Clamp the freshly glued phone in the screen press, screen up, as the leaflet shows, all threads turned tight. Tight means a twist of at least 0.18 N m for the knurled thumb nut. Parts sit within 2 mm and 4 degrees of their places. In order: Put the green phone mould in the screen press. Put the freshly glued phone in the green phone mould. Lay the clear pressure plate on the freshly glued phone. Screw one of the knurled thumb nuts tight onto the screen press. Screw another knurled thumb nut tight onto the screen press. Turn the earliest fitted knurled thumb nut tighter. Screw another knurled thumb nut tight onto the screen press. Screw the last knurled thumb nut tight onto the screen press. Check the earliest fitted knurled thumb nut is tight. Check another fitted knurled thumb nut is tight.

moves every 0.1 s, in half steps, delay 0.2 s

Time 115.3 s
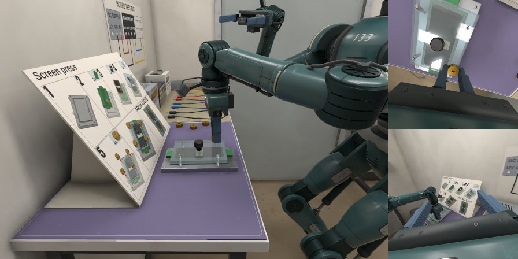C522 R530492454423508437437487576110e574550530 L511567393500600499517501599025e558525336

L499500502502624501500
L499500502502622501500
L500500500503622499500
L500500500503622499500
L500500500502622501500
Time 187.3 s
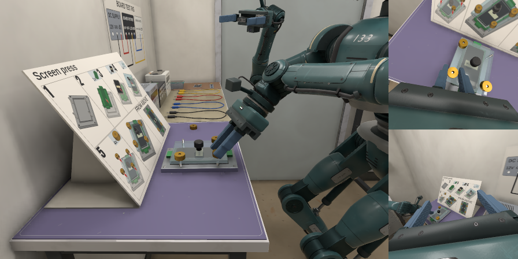C522 R530492454423508437437487576110e574550530 L508565371434575492487500599025e581516310

L502504501505494471500
L503504499510470460500
L506504501515442454500e449478547
L508502502520420452500
L508500502527410453500
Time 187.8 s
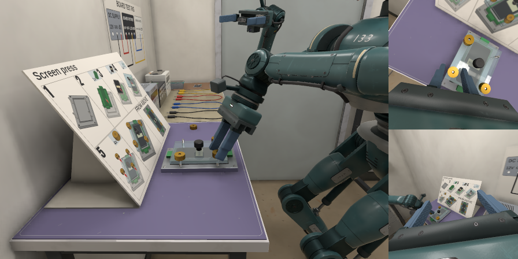C522 R530492454423508437437487576110e574550530 L509566370461591487466499594038e574512316

L505502503531408462500
L504500502531408473500
L504500502525406485500
L501500503516406494500
L499500502507406499500
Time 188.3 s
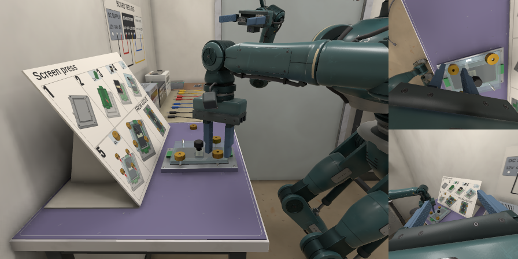C522 R530492454423508437437487576110e574550530 L510566371500600498404500528038e568514322

L500500500501406498500e504494497
L501500498498414499500
L500500500500428500500
L500500500500448500500
L500500500500470500500
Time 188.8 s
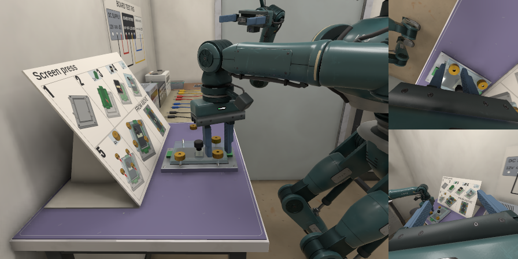C522 R530492454423508437437487576110e574550530 L510566371500600500409500459038e568513322

L500500500500486500500
hold
L500500500500498500500
hold
hold
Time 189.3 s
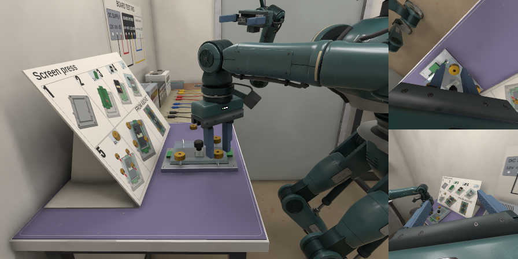C522 R530492454423508437437487576110e574550530 L510566371500600501416500446038e568513322

L498502499500550500481
L497502496500600500500
L497502496500622500500
L500502500502622501500e500500500
L500502500501622503500
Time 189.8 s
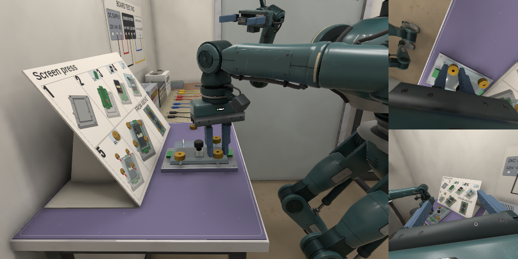C522 R530492454423508437437487576110e574550530 L510566371501600500400501500025e568514322

L500502500501622503500
L500502500500624500500
L500502500500622500500
L500502500502624501500
L500502500502624501500e500498500
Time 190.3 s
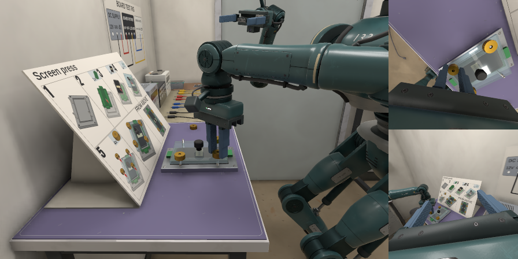C522 R530492454423508437437487576110e574550530 L510566370500600499456501590025e568515322

L500502500502622501500
L500502500502622501500
L500502500502624501500
L499502502502622501500
L499502502502622501500
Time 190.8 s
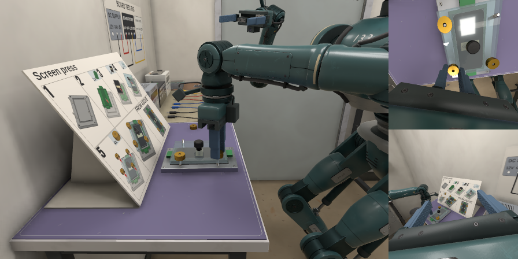C522 R530492454423508437437487576110e574550530 L510566370500600500562500579025e568515322

L499502502502622501500e500498500
L499502502502624501500
L499502502500624500500
L499502502500624500500
L499502502502622501500
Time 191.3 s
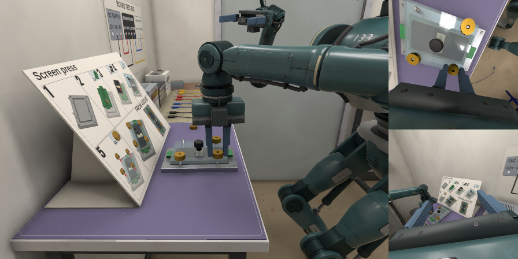C522 R530492454423508437437487576110e574550530 L510567370500600500598500479025e568515322

L500502500502622501500
L500502500502622501500e500496500
L500502500502622501500
L500502500502622501500
L500502500500624500500
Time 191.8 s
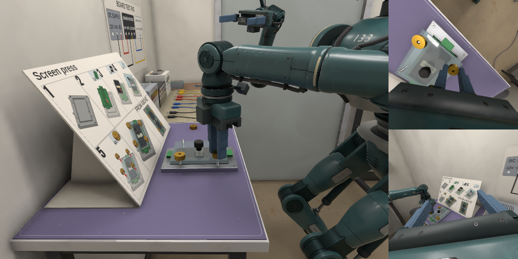C522 R530492454423508437437487576110e574550530 L510567370500600500524500403025e568516322

L500502500500616500500
L500502500500574500500
hold
L500502500500504500500
hold
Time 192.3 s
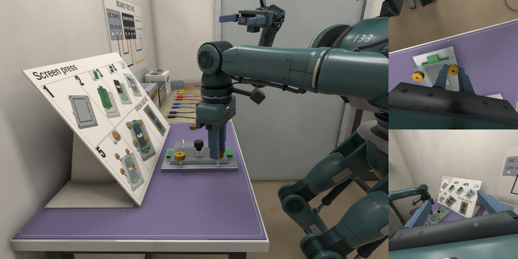C522 R530492454423508437437487576110e574550530 L510567371500600500449500414025e568516322

L500502500500492500510
L500502500500450500508
L500500500500404500500
L500498500500382500500e500492500
L500500500498378499500
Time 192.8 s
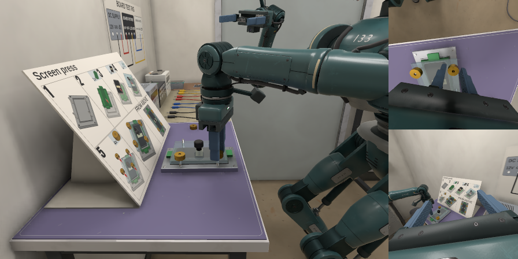C522 R530492454423508437437487576110e574550530 L510567371500600500482500402033e568517322

L500500500498378499500
L500500500500378500500
L500498500500378500500
L500498500500376500500
L500500500500378500500
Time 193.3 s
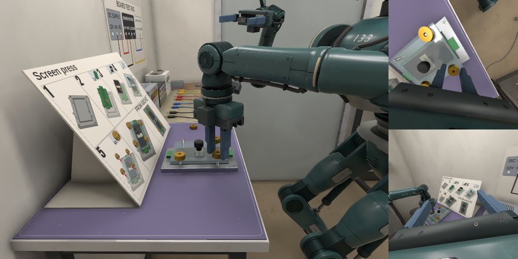C522 R530492454423508437437487576110e574550530 L510567370500600500586500449033e568516322

L500500500500378500500e500494500
L500500500498376499500
L500500500498376499500
L500502500500378500500
L500500500500378500500
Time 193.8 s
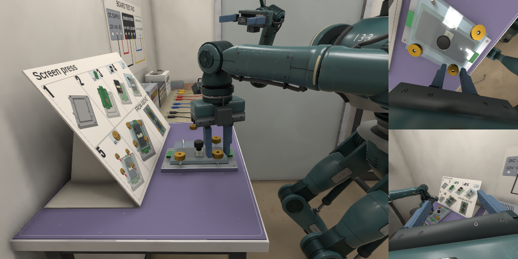C522 R530492454423508437437487576110e574550530 L510567371500600499589501546033e568515322

L500500500500378500500e500496500
L500500500500376500500
L500500500500378500500
L500500500499378497500
L500500500499378497500e499494502
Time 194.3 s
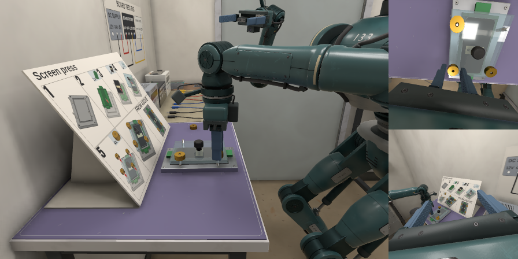C522 R530492454423508437437487576110e574550530 L510567371500600500498500600033e568515322

L500500500498376499500
L500500500500376500500
L500500500500378500500
L500500500498378499500
L500500500498378499500e499492502
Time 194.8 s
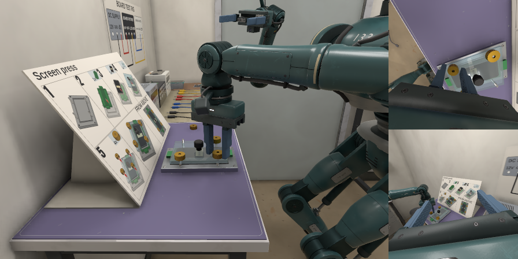C522 R530492454423508437437487576110e574550530 L510567370500600500409500542033e568515322

L500500500500376500500
L500500500500386500500
L500500500501426498500
hold
L500500500500496500500
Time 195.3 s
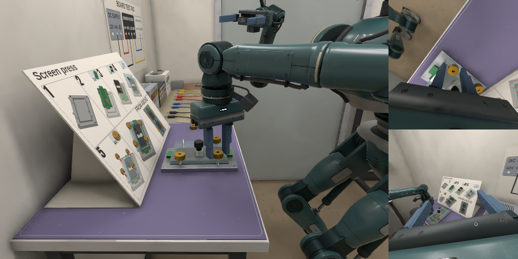C522 R530492454423508437437487576110e574550530 L510567370500600500415500448033e568514322

hold
hold
L500500500500550500486
L500500500500600500500
L500500500500622500500
L500500500502622501500
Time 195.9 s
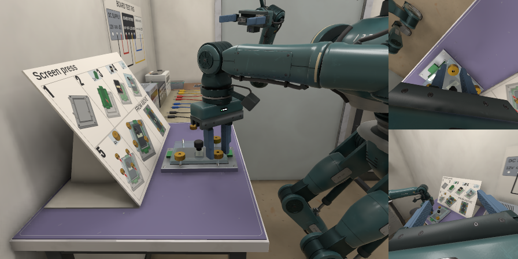C522 R530492454423508437437487576110e574550530 L510567370500600500405500467027e568514322

L500500500502622501500e500498500
L500500500502622501500
L500500500501622503500
L500500500501622503500
L500500500502622501500
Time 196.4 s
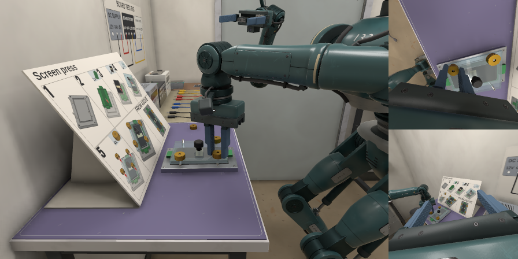C522 R530492454423508437437487576110e574550530 L510567370501600500429501570025e568515322

L500500500502624501500
L500500500502624501500e500498500
L500500500502622501500
L500500500502622501500
L500500500502624501500
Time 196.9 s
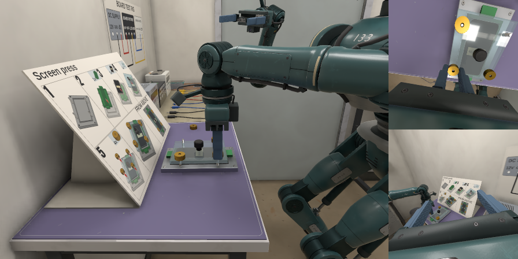C522 R530492454423508437437487576110e574550530 L510567370500600499532500595025e568515322

L500500500502624501500
L500500500502622501500e500496500
L499500502502622501500
L499500502500622500500
L500500500500624500500
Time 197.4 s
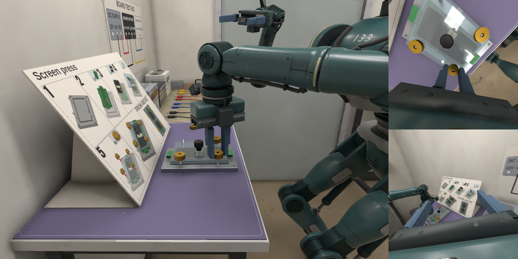C522 R530492454423508437437487576110e574550530 L510567370500600500599500513025e568515322

L500500500502624501500
L500500500502622501500
L500500500502622501500
L500500500502624501500e500498500
L500500500502622501500
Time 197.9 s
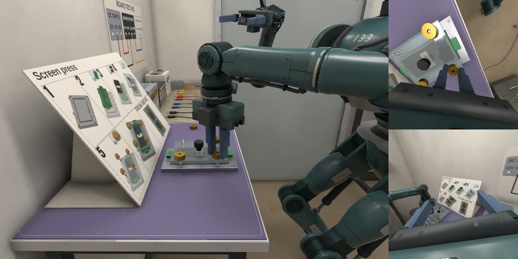C522 R530492454423508437437487576110e574550530 L510567370500600500555500416025e568517322

L500500500502622501500
L500500500502616501500
L500500500502574501500
L500500500500528500500
hold
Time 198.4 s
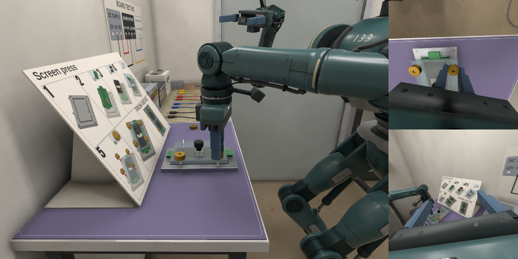C522 R530492454423508437437487576110e574550530 L510567371500600500454500411025e568517322

hold
L500500500500450500510
L500500500500400500508e500494500
L500500500500380500500
L500500500498378499500
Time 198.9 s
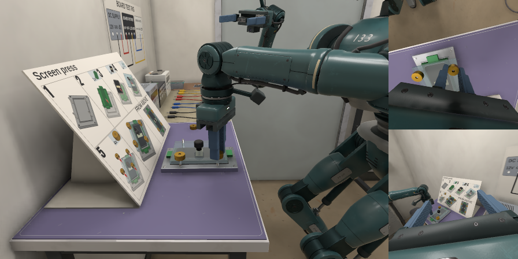C522 R530492454423508437437487576110e574550530 L510567371500600500471500404032e568516322

L500500500498378499500
L500500500500378500500
L500500500500376500500
L500500500501376498500e499490502
L500500500501376498500
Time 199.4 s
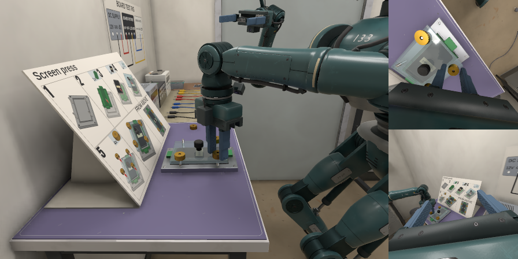C522 R530492454423508437437487576110e574550530 L510567370499600500573500431033e568516322

L500498500500378500500
L500500500498378499500
L500500500498378499500
L500500500498378499500
L500500500500376500500
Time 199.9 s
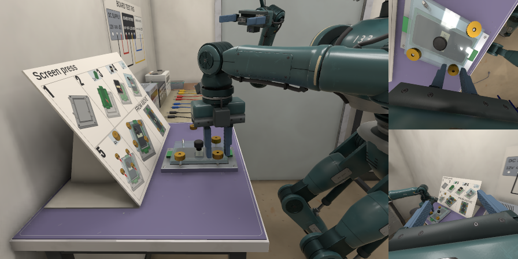C522 R530492454423508437437487576110e574550530 L510567370500600500593500536033e568515322

L500500500500378500500
L500500500498378499500
L500500500498378499500
L500500500500378500500e500492500
L500500500500376500500
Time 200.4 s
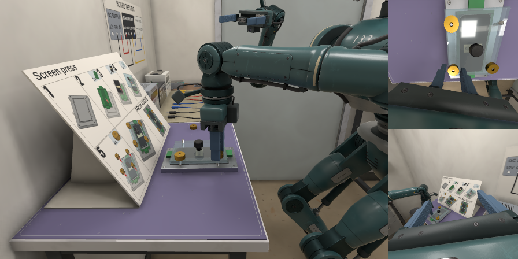C522 R530492454423508437437487576110e574550530 L510567370500600500509500600033e568515322

L500500500498378499500
L500502500499378497500
L500500500501376498500
L500498500500376500500
L500500500498378499500
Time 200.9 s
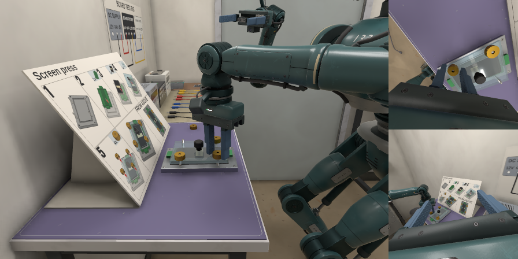C522 R530492454423508437437487576110e574550530 L510567370501600500414500552033e568515322

L500500500498378499500e499490502
L500500500498386499500
L500498500500426500500
hold
hold
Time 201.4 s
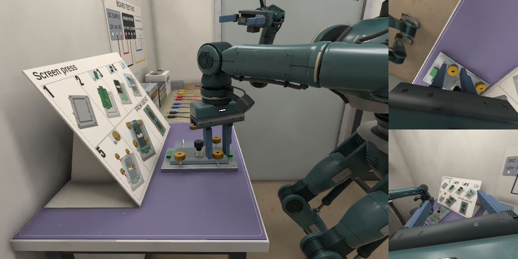C522 R530492454423508437437487576110e574550530 L510567370500600500413500451033e568513322

hold
L500502500500550500486
L500502500500600500500
L500500500500620500500
L500500500502622501500
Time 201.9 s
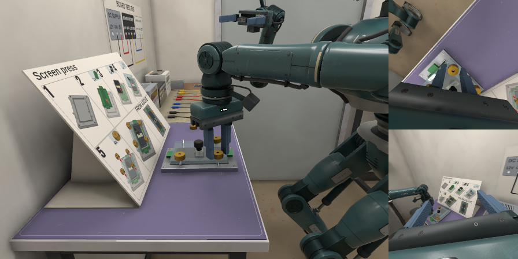C522 R530492454423508437437487576110e574550530 L510567370500600500405500468033e568514322

L500500500502622501500
L500500500502622501500e500500500
L500500500501622503500
L500500500501622503500
L500500500500624500500
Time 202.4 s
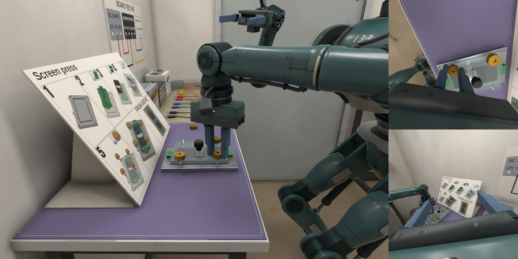C522 R530492454423508437437487576110e574550530 L510567370500600500437500578025e568515322

L500500500500624500500
L500500500502622501500e500496500
L500500500502622501500
L500500500502624501500
L500500500502622501500
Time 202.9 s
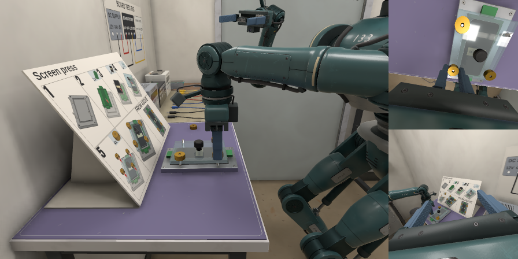C522 R530492454423508437437487576110e574550530 L510567370500600499532500595025e568515322

L500500500502622501500
L500500500502622501500
L500500500502624501500
L500500500502624501500e500496500
L500500500502624501500
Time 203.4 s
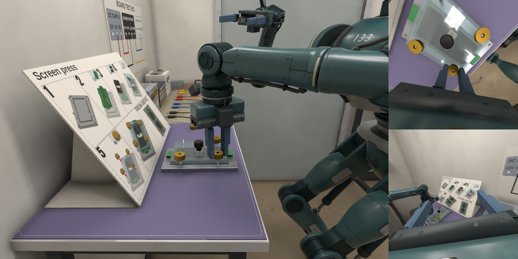C522 R530492454423508437437487576110e574550530 L510567370500600500599500513025e568516322

L500500500502622501500
L500500500502622501500
L500500500502624501500
L500500500501624503500
L500500500501622503500e500496500
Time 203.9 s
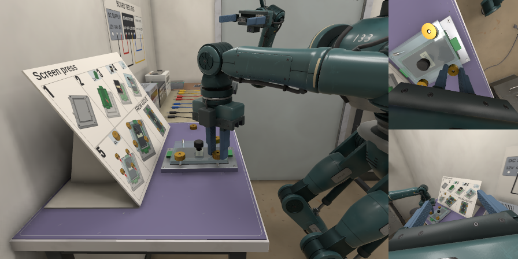C522 R530492454423508437437487576110e574550530 L510567370500600500545500410025e568516322

L500500500502622501500
L500500500500614500500
L500500500500574500500
hold
hold
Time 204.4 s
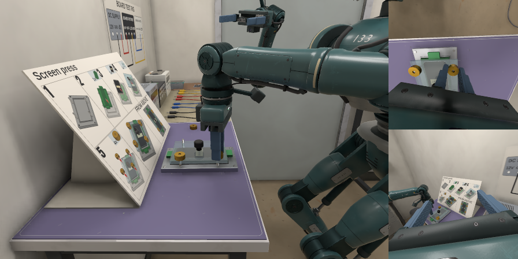C522 R530492454423508437437487576110e574550530 L510567370500600500454500411025e568516322

hold
L500500500500450500510
L500500500500400500508
L500500500500380500500
L500500500498378499500e499492502
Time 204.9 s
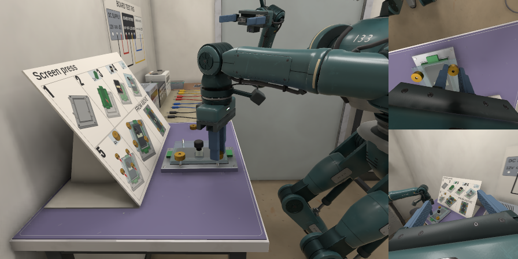C522 R530492454423508437437487576110e574550530 L510567370500600500471500404031e568517322

L500500500499378497500
L499500502500376500500
L500502500500378500500
L500500500500378500500
L500500500498378499500
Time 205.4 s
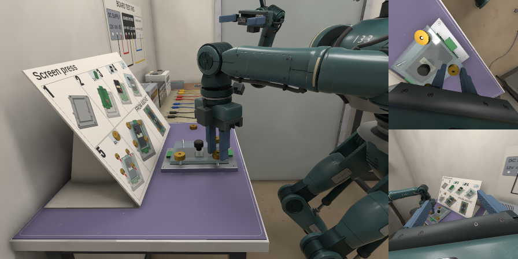C522 R530492454423508437437487576110e574550530 L510567371500600500573500432033e568516322

L500500500498378499500
L500500500500378500500
L500500500500376500500e500492500
L500500500500376500500
L500500500498378499500
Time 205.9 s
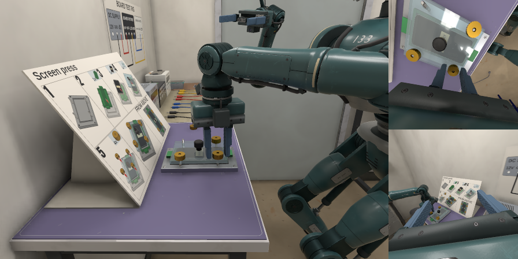C522 R530492454423508437437487576110e574550530 L510567371500600500593500536033e568516322

L500500500499378497500
L500500500500376500500
L500500500500376500500
L500500500498378499500
L500500500498378499500e499490502
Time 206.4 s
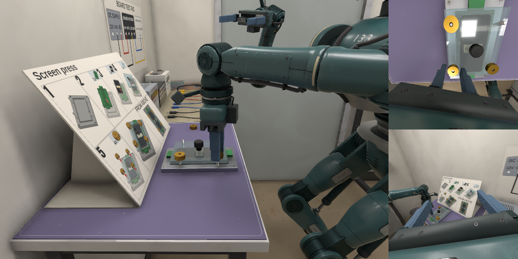C522 R530492454423508437437487576110e574550530 L510567371500600500508500600033e568515322

L500500500498378499500
L500498500500378500500
L500500500500378500500
L500500500500376500500
L500500500501378498500
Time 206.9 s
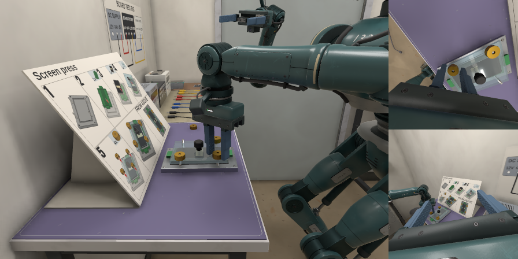C522 R530492454423508437437487576110e574550530 L510567371500600500414500552033e568514322

L500500500499378497500
L500500500499386497500
L500500500498426499500
hold
L500500500500496500500
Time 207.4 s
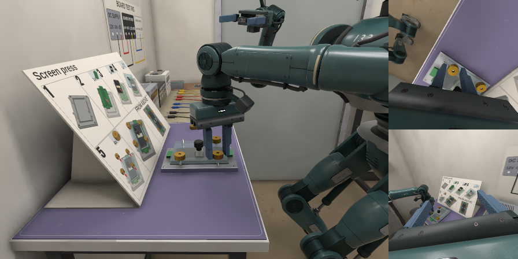C522 R530492454423508437437487576110e574550530 L510567371500600500413501451033e568515322

hold
L500500500500508500486
L500500500500550500500e503492499
L500500500502596501500
L500500500502618501500
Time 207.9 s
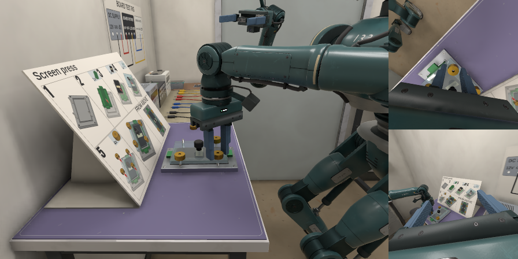C522 R530492454423508437437487576110e574550530 L510567371500600500413500451026e568514322

L500500500501622503500
L500500500501622503500
L500500500500622500500
L500500500500622500500
L500500500502624501500e500496500
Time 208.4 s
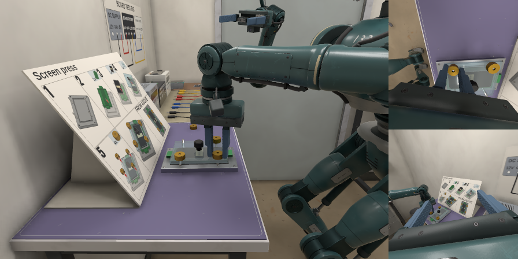C522 R530492454423508437437487576110e574550530 L510567371500600500415500553025e568515322

L500500500502624501500
L500500500502622501500
L500500500502622501500
L500500500502624501500
L500500500502624501500
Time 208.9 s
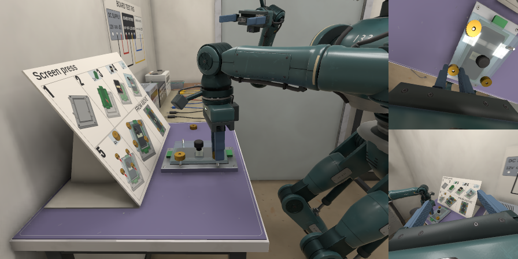C522 R530492454423508437437487576110e574550530 L510567370501600499510501599025e568515322

L499500502502624501500
L499500502502622501500e500496500
L499500502502622501500
L500500500502622501500
L500500500502624501500
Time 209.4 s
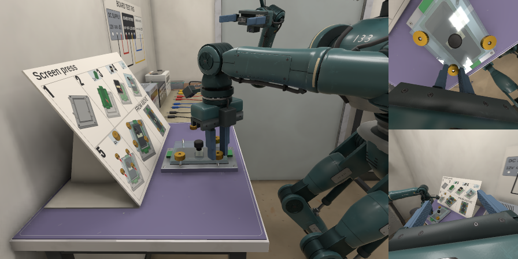C522 R530492454423508437437487576110e574550530 L510567370500600499594500534025e568515322

L500500500502622501500
L499500502502622501500
L499500502502624501500
L500500500502624501500e500496500
L500500500502624501500
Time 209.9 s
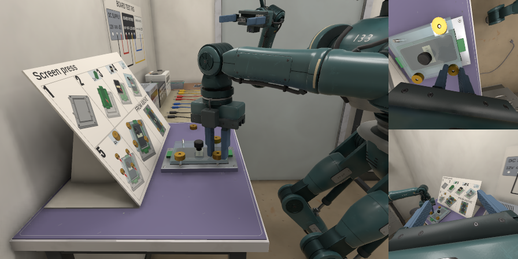C522 R530492454423508437437487576110e574550530 L510567370500600500572500431025e568517322

L500500500502622501500
L500500500502622501500
L500500500502614501500
L500500500500574500500
L500500500500530500500
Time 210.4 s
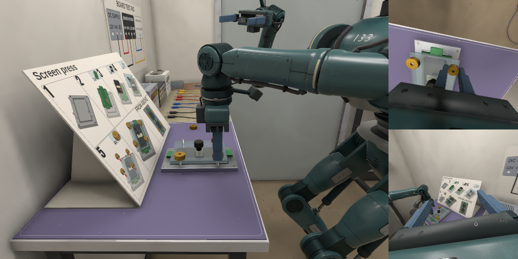C522 R530492454423508437437487576110e574550530 L510568371500600500470500405025e568517322

hold
hold
L500500500500452500510
L500500500500404500508e500496500
L500500500500382500500
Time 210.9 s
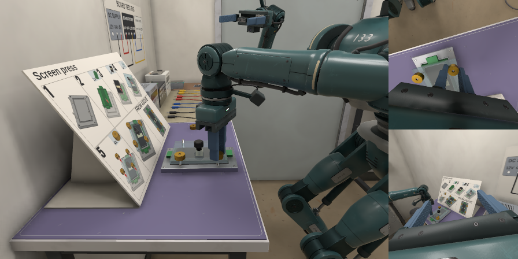C522 R530492454423508437437487576110e574550530 L510568371500600500460500409029e568517322

L500500500498382499500
L500500500498382499500
L500500500500382500500e500494500
L500500500500382500500
L500500500500382500500
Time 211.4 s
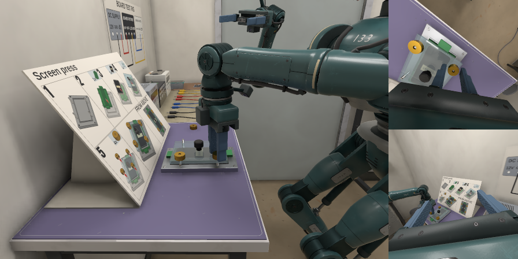C522 R530492454423508437437487576110e574550530 L510568371500600500552500415033e568516322

L500500500500382500500
L500500500500382500500
L500500500500382500500
L500500500501382498500e500496500
L500500500499384497500
